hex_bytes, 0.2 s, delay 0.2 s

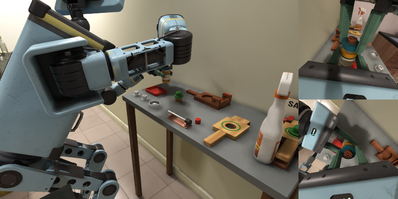R 79 236 909, -1 100 0, 100 1 -8, 42. L 81 274 905, 57 19 -80, -82 1 -58, 43. Base. Camera 366, -2 42 91, 100 4 0

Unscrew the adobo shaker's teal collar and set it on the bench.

8007FF7E1809807CAA7C0800800800800800800B0D800800800
